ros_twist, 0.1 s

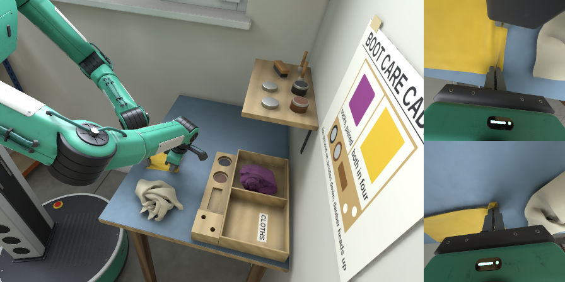R 564 -47 17, -21 13 -97, -36 -93 -4, 3. L 470 -13 15, 11 2 -99, -36 -93 -6, 3. Base. Camera 577 -695 731, 15 73 -66, 99 -14 7

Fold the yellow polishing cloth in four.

right_twist: {linear: {x: 0.006, y: 0.016, z: 0.065}, angular: {x: 0.00, y: 0.00, z: 0.00}}
right_gripper: {position: 0.000}
left_twist: {linear: {x: 0.007, y: 0.023, z: 0.066}, angular: {x: 0.00, y: 0.00, z: 0.00}}
left_gripper: {position: 0.005}
cmd_vel: {linear: {x: 0.000, y: 0.000}, angular: {z: 0.00}}
